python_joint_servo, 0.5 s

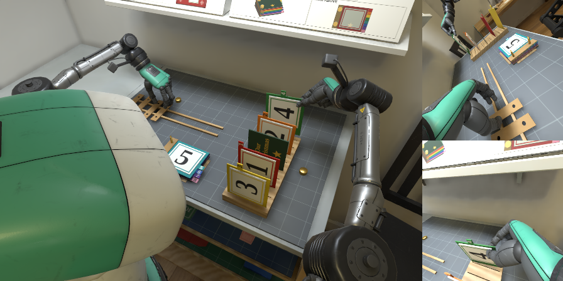R joints 101 4 -67 42 -80 57 -160, 683 126 184, -28 61 -74, 91 42 1, 0, tips 15 39 124, 16 54 125, 6 45 63, -10 42 56, -22 41 51. L joints 71 90 -57 73 126 -86 -83, 440 538 59, 0 1 -100, -42 91 1, 33, tips 15 -23 124, 23 -71 125, 6 -71 125, -10 -41 66, -22 -39 60. Torso joints 160. Base. Camera 142 -237 667, 38 59 -71, 81 -59 -6
right.servo_j([1.771, 0.064, -1.164, 0.738, -1.389, 1.002, -2.791])
right.gripper.move(0.000)
right.move_thumb(0.015, 0.039, 0.124)
right.move_index(0.016, 0.054, 0.125)
right.move_middle(0.006, 0.045, 0.063)
right.move_ring(-0.010, 0.042, 0.056)
right.move_little(-0.022, 0.041, 0.051)
left.servo_j([1.248, 1.577, -0.993, 1.279, 2.203, -1.502, -1.451])
left.gripper.move(0.033)
left.move_thumb(0.015, -0.023, 0.124)
left.move_index(0.023, -0.071, 0.125)
left.move_middle(0.006, -0.071, 0.125)
left.move_ring(-0.010, -0.041, 0.066)
left.move_little(-0.022, -0.039, 0.060)
torso.move(0.160)
base.move(0.000, 0.000, 0.000)

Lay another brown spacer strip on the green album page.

right.servo_j([1.810, 0.056, -1.167, 0.741, -1.393, 1.022, -2.728])
right.move_thumb(0.016, 0.052, 0.120)
right.move_index(0.018, 0.041, 0.120)
right.move_ring(-0.011, 0.042, 0.056)
right.move_little(-0.021, 0.040, 0.052)
left.servo_j([1.224, 1.582, -1.012, 1.287, 2.218, -1.462, -1.466])
left.move_little(-0.021, -0.039, 0.060)
